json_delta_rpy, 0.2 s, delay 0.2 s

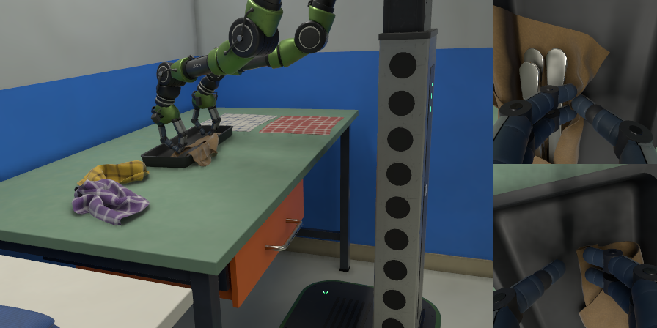R 600 -150 830, -4 0 -100, -100 -1 4, 18, tips 0 -18 146, 12 17 146, -12 17 147. L 572 94 830, -28 -1 -96, 96 6 -28, 0, tips 0 6 146, 12 -7 147, -12 -4 147. Base. Camera -269 1350 1204, 41 -87 -28, -91 -42 -5

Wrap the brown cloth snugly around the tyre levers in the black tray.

{"right": {"position": {"x": 0.2, "y": 1.0, "z": -2.0}}}
